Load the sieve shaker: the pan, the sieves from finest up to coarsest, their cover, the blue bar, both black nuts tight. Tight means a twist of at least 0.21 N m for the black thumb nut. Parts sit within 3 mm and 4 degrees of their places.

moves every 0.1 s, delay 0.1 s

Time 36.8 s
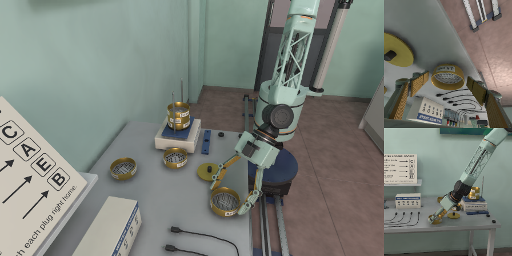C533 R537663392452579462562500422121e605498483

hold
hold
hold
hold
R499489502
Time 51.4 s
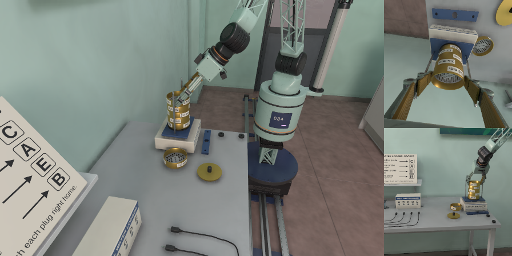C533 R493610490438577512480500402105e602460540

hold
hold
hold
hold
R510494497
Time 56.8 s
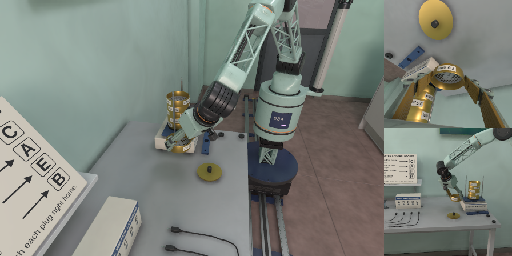C533 R495637446462580546423499437105e583505489

R523456520500488499500
R523456521500487498500
R522457523501487498500
R522458524501487499500
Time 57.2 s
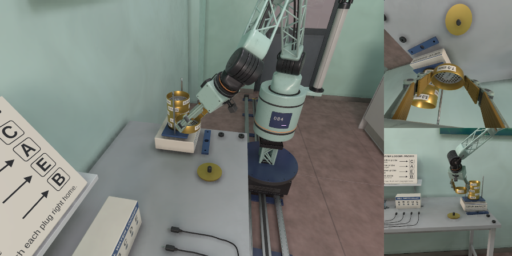C533 R504617454451580536439498421105e597482505

R519461527501487499500
R516464531501486499500
R509472538501485499500
R501480545501485499500
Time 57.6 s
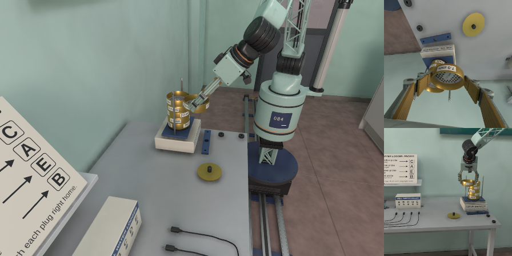C533 R513600466444579524459499409105e611463526

R489492544501487499500
R481502538501491499500
R478505525501495499500
R482503513
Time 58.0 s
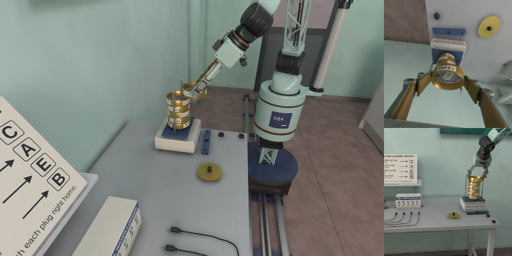C533 R510596484441580512479499402105e616454546

R490501504
R496501500
hold
hold
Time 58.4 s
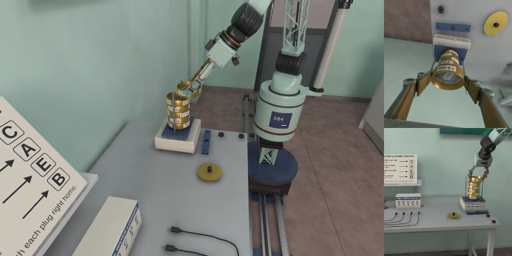C533 R505597488441580512480500402105e614454547

R492500501
R482500503
R476501505500500500500
R477501505
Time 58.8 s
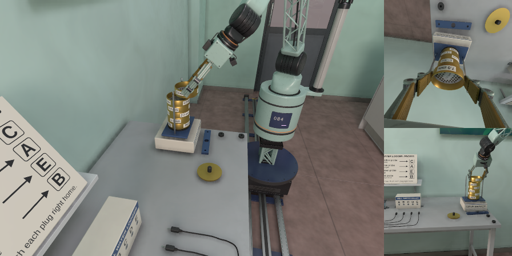C533 R501597489441580512480500402105e612455547

R482504503
R488508502
R495508501
R499508500
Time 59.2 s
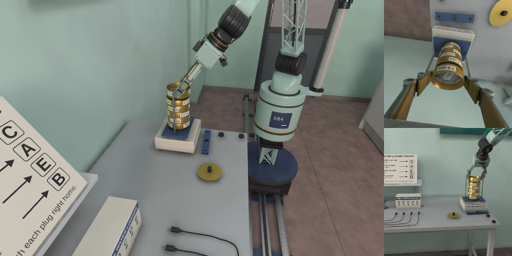C533 R493599490441580512480500402105e606457546

R500507500
R500506500
R501503500
hold
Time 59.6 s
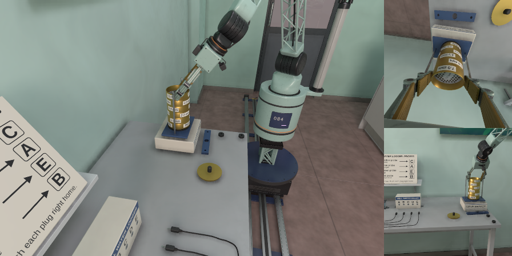C533 R492602490440579512480500402105e605458544

hold
R500500500
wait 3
R500500500500500500510
R500500500500500500508
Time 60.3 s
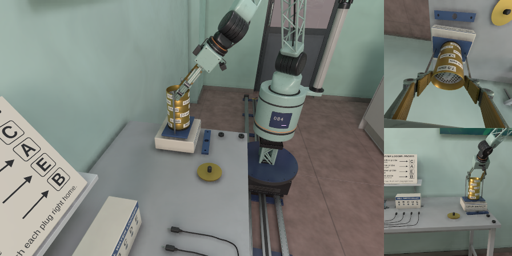C533 R493602490440579512480500402105e605458544

hold
hold
hold
hold
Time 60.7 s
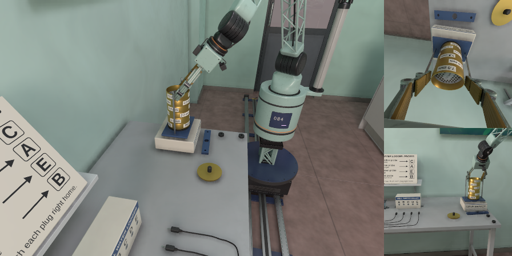C533 R493602490440579512480500402113e605458544

R510494497
R521489493500499500500
R534488486500496500500
R540494478500493499484
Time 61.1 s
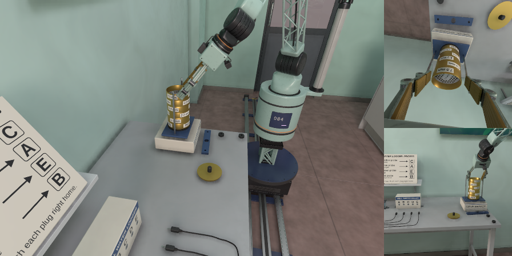C533 R499599488440579510482499402113e609456545

R540507471501490499500
R534519466501488499469
R528529463500486498500
R525531463499485498465
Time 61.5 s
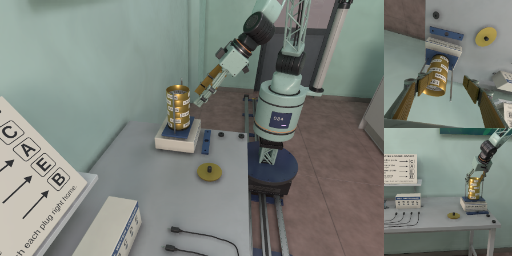C533 R515604474439579502498501400096e616455543

R522534463499485498500
R520536462499485498479
R519536463499484498500
R518536464499484498487
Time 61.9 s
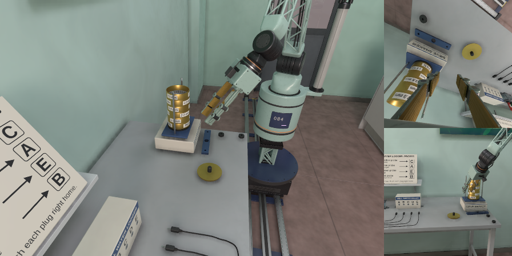C533 R524618458441580489519501402054e615459532

R517537464499485498500
R516538465499485499500
R513539467498486499500
R509537472498488499500
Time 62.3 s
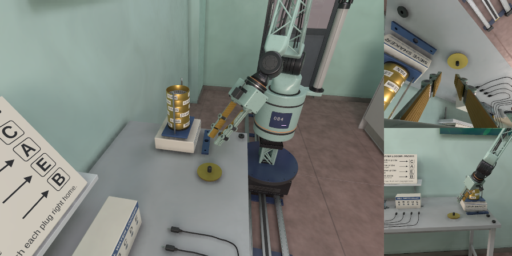C533 R531635443445580478540502408046e611467519

R503530481499492498500
R499520490
R498510496498498499500
hold
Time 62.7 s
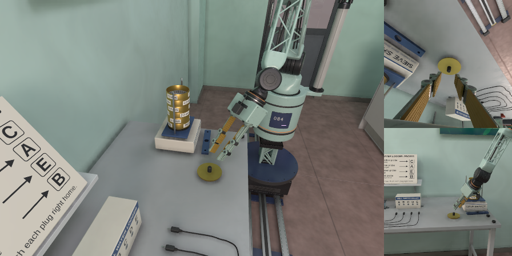C533 R532646436448581473547501412046e606475509

hold
hold
R496507498
R492515496
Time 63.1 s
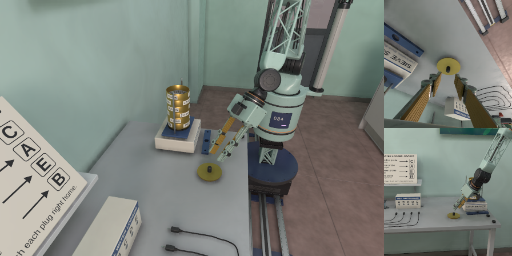C533 R532647435448581471548500412046e605475509

R489521495
R489521495
R491519494
R494518496
